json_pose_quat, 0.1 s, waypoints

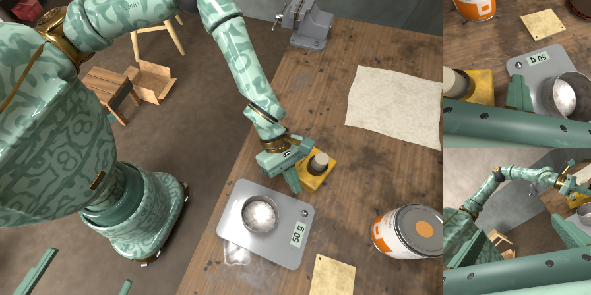R 418 -141 283, -5 100 -7, 93 2 -37, 110. L 676 177 83, 57 -38 -73, -56 -83 0, 0. Camera 631 -41 674, -25 38 -89, 91 41 -9
{"right": {"position": [0.418, -0.141, 0.283], "rotation": [0.575, -0.594, -0.426, -0.368], "gripper": 0.110}, "left": {"position": [0.676, 0.177, 0.083], "rotation": [0.108, 0.890, -0.270, 0.353], "gripper": 0.000}}

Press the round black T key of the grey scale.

{"right": {"position": [0.419, -0.141, 0.275]}, "left": {"position": [0.675, 0.178, 0.083]}}
